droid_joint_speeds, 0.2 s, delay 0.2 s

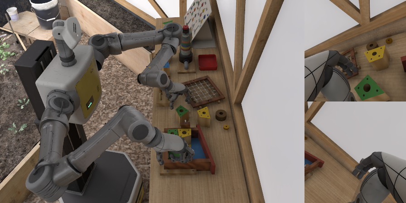R joints 65 85 -32 111 93 -80 24, 612 -384 342, 0 0 -100, 94 34 0, 66, tips 12 10 134, 25 92 135, 7 92 135, -11 43 71. L joints 81 47 -79 136 65 -116 147, 533 123 110, 0 0 -100, -71 -71 0, 75, tips 11 -5 134, 25 -97 136, 7 -97 136, -11 -44 71. Torso joints 646. Base. Camera 779 -1052 1268, -23 69 -69, 97 25 -7

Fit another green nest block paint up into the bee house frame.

[-0.05, 0.02, 0.00, 0.04, -0.02, 0.04, 0.02, 0.37, 0.000, 0.000, 0.000, 0.000, 0.000, 0.000, 0.000, 0.000, 0.000, 0.000, 0.000, 0.000, 0.09, -0.04, -0.39, -0.07, -0.14, 0.28, 0.13, 0.28, 0.000, 0.000, 0.000, 0.000, 0.000, 0.000, 0.000, 0.000, 0.000, 0.000, 0.000, 0.000, 0.020, 0.000, 0.000, 0.00]
